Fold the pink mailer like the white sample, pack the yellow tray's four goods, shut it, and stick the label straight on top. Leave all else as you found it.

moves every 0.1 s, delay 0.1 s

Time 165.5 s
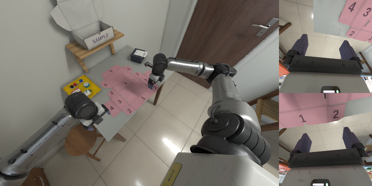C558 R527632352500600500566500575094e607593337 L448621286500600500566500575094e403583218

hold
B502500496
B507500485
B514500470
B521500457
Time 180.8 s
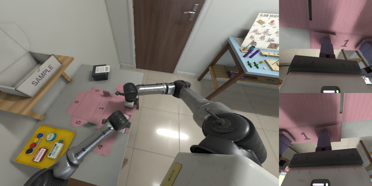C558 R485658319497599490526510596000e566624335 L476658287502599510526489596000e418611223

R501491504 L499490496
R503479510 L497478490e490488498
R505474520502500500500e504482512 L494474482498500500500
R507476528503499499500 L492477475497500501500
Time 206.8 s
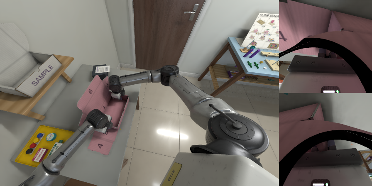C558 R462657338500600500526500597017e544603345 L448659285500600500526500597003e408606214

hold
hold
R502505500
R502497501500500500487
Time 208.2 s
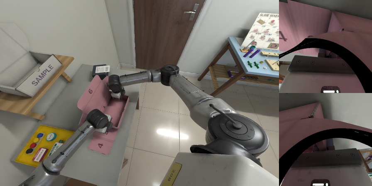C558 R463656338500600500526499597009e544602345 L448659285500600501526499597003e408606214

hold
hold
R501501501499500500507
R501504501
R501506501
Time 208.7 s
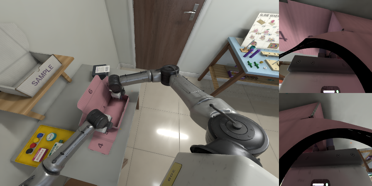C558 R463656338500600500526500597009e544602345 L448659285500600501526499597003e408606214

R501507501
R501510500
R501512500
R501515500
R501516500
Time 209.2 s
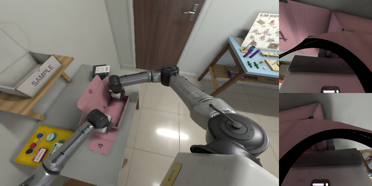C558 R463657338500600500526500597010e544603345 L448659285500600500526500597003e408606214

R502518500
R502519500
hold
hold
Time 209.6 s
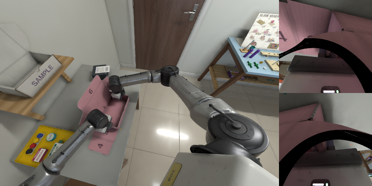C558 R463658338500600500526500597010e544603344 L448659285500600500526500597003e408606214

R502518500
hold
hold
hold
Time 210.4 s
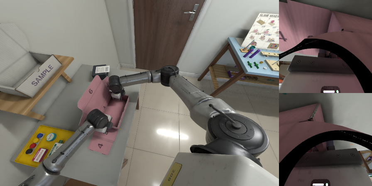C558 R463658338500600500526500597009e544603344 L448659285500600500526500597003e408606214

R503520499
R503521499
R503522499
hold
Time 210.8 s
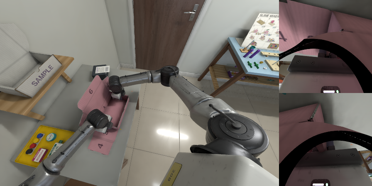C558 R463658338500600500526500597010e544603344 L448659285500600500526500597003e408606214

hold
hold
hold
hold
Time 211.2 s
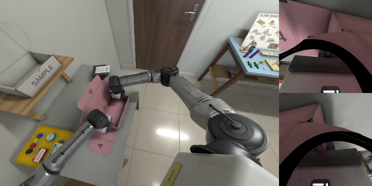C558 R463658338500600500526500597010e544604344 L448659285500600500526500597003e408606213

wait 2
R500501498500500500500 L500500498500500500500
hold
R500502499500500500508
hold
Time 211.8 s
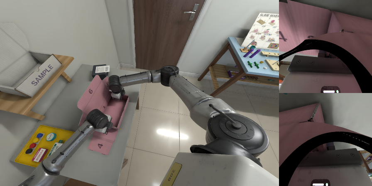C558 R463657338500600500526500597010e543603345 L448658285499600500526500597003e408606214

hold
R500500500
hold
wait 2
R500501500500500500510 L500500500500500500511
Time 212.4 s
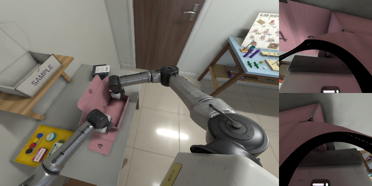C558 R463657338500600500526500597010e543603345 L448659285499600500526500597003e408606214

R500501500500500500503
hold
hold
hold
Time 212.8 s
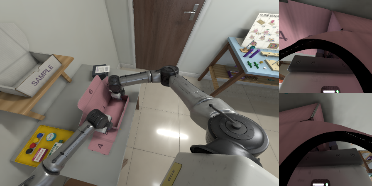C558 R463657338500600500526500597016e543603345 L448659285499600500525500597014e408606214

hold
L500501500500500500521
R501505500 L500499502
R502508500 L501495503
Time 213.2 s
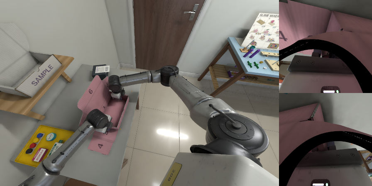C558 R463657338500600500526500597013e543603345 L448659285499600500526500597027e408606214

R502508501 L501477502
L502457499500500499465
L501451493
L499455484
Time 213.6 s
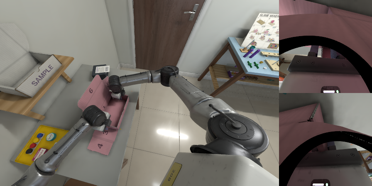C558 R463658338500600500526500597013e544603344 L449646285500600500526500597035e407602215

L495474468e483485478
L491495453
L489510447
L488517449
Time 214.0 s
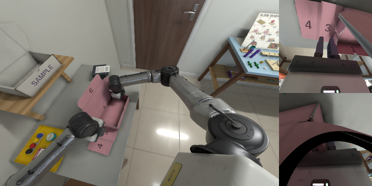C558 R463657338500600500526500597013e544603344 L446637270500600501525499597010e400596205

L486525454
L486531458
L489534467
L492532476
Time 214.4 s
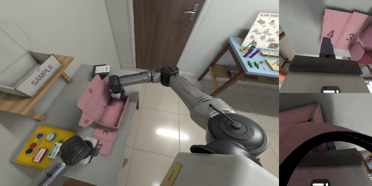C558 R463657338500600500526500597013e544603345 L440648251500600500526500597000e396600184

L496529488
R502507500 L499524497
L500514501
L501505501
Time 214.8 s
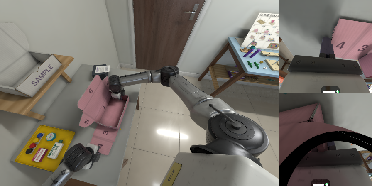C558 R463657338500600500526500597013e544603344 L438659246500600500525500597000e397605176

hold
hold
L502502506e500499507
L504501510e501499512
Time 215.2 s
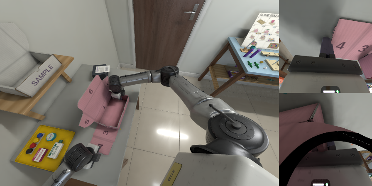C558 R463657338500600500526500597013e544603345 L438659247500600500525500597000e397606176

L504501510
hold
L503499504505500499500
L503496504509500498500
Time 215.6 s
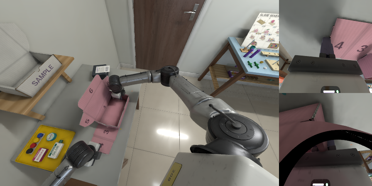C558 R463658338500600500526500597013e544603345 L439660249500600500525500597000e397606179

L503491505514500496500
L502487506517500495500
L503485507519500495500
L503486510520500495540
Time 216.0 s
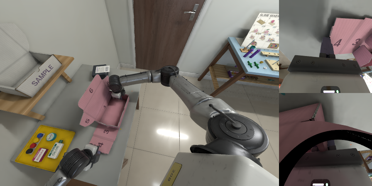C558 R463658339500600500526500597013e544603345 L439656250505598520525480595000e397606171

L504490511519500495540
L505495512518500495540
L505499514516500496540
L506501516512500497540
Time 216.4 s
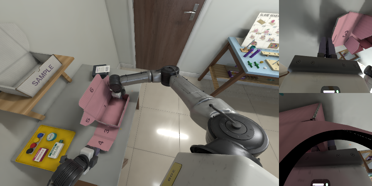C558 R463658339500600500526500597014e544603345 L440652253512589544523454586011e398606160

L504493510506500498540
L503484506502500499540e495493507
L504478511501500500540
L506476518500500500538
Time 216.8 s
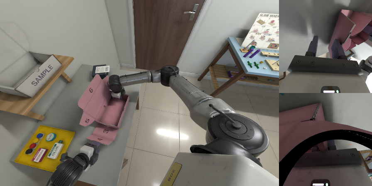C558 R463657339500600500526500597013e544603344 L441648258513585551521447582047e398607160

L507478524
L508483529
L509490532
L510496535
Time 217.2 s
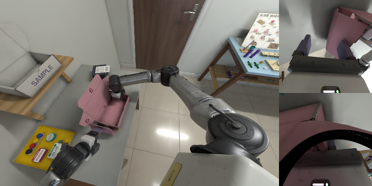C558 R463657339500600500526500597013e544603344 L444639269513585551521447582080e397605172

L511503538e507504542
L511508539500500500490e510505542
L509515532499500500500e511508533
L506521521497500501478e511509524
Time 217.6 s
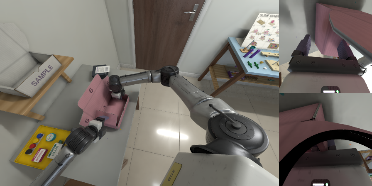C558 R463657339500600500526500597013e544603344 L449641286513585551521447582080e400607190

L504526510492500502500e509505521
L502528502487500504467
L500522496484500505500
L499515494482500504473
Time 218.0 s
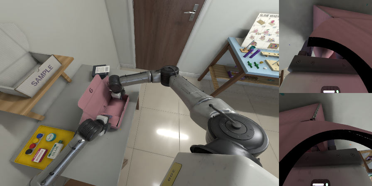C558 R463657339500600500526500597013e544603344 L450651291510592539523460589059e404610200

L499511493481500504500
L499509493481500505481
L500507494482500505500
L500506496484500504490
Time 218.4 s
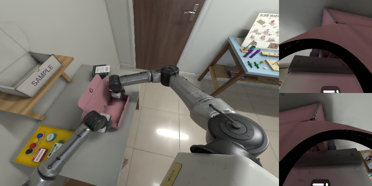C558 R463657339500600500526500597013e544603344 L449655288503599512525487596027e407607210

L500504494490500503490
L499504492496500501490
L499504491498500500490
L499503491498500501490
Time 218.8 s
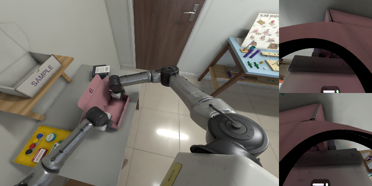C558 R463657339500600500526500597013e544603344 L449655287501600502525498597021e409605215

L499503492497500501490
L499502494498500500492
L500502496498500500493
L500502497499500500495
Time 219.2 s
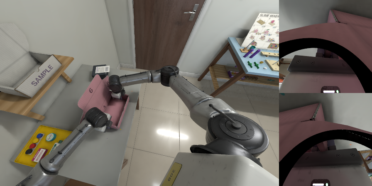C558 R463657339500600500526500597013e544603344 L448655286500600501525499597009e408605214

L501502498500500500495
hold
L501503498500500500508
L501505498
L501508498
L501511498
L501514498
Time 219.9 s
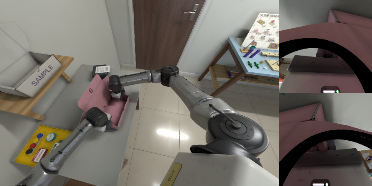C558 R463658339500600500526500597013e544603344 L449655286500600500525500597009e408605215

L501515498500500500508e501504499
L501516498
L501514498
L501516498
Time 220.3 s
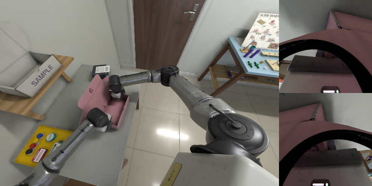C558 R463657339500600500526500597013e544603344 L448657286500600500525500597010e409605215

L501518498
L501520498
hold
hold
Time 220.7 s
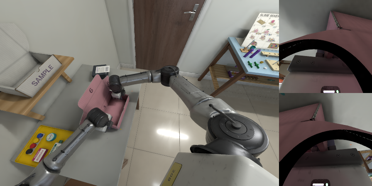C558 R463658339500600500526500597013e544603344 L448658286499600500525500597010e409605215

hold
hold
hold
R501507496500500500503 L501520497500500499510
L501520497500500499506
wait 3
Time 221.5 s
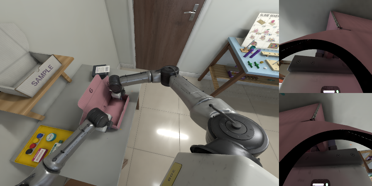C558 R463657339500600500526500597016e544603344 L448658286500600500525500597016e409605215

hold
R502504498500500500514 L501513498499500500514
R503498502 L501500501
R503484503 L502483502
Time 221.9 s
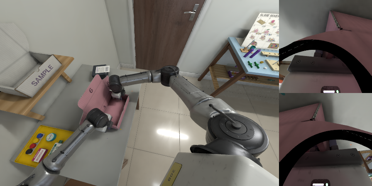C558 R463657339500600500526500597025e544603344 L449658286500600501525499597016e409606214

R504464502 L503462503
R504452506 L502452498e491474502
R507453512 L500453489
R513465522 L500465474500501500500
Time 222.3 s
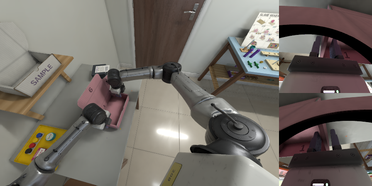C558 R464644340500600500526500597030e546597347 L449644286500600501525500597030e407599216

R519479534500498499500 L500481460499502500500
R518487536500493499505 L498494456499506500538
R510487527500487500500 L495499462500512500500
R502486518500483500500 L493502471500516500500
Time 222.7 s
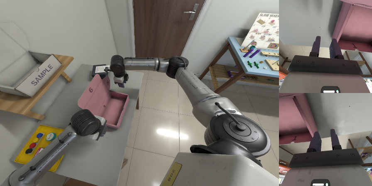C558 R471632353501600500521500598030e552591350 L449634272500600500530500595030e400594207

R499487511500482500500 L494504478499517500500
R498487508500482500500 L494504483499517499500
R498487508500482499500e495488502 L494504485500518499500
R497487507500482499500 L490504486500518500500
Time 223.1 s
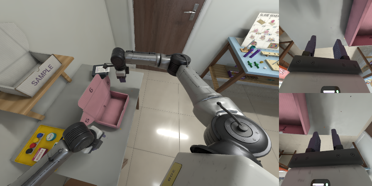C558 R472626359500600500495500600035e552587351 L446634262500600500552500585056e396594197

R497487507500482500500 L486504487500518501500
R497487507499483500500 L480505490500517500500
R497487507499483500500 L472506494500517500500e494491479
R497487507500482500500 L464505496500517500500
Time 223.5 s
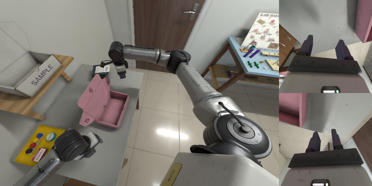C558 R470620362501600499468501595035e550583351 L440636256500600501573500568068e394592189

R497486507500482500500 L460505497500518500500
R498487507500482500500 L460506498500518500500
R498487507500482500500 L460506498500518500500
R498486507500482500500 L460506498500517500500
